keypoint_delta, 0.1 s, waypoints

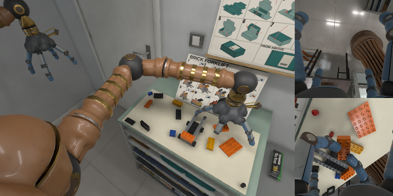R 303 641 401, 1 100 1, -69 1 -72, 25, tips 0 -22 163, 132 0 168, 0 22 163, -131 0 168. L -549 413 690, 0 100 0, 96 0 29, 195, tips 0 110 179, 110 0 179, 0 -110 179, -110 0 179. Base. Camera 748, -6 71 70, 100 9 0

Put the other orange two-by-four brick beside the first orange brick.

R398500508494501475499500521t500502498i500500500m500496497r500500500 L500500499500499502500500502 B500500501
